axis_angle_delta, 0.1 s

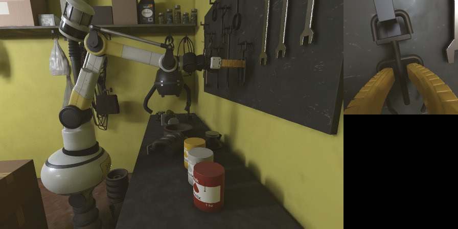R 878 -50 552, 100 0 -6, 0 -100 0, 25. Camera 482 -920 503, 5 98 -21, 100 -5 -3

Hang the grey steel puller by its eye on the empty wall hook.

position: -0.1 0.0 0.0; rotation: -0.20 0.93 0.30 0.1; gripper: 2.5
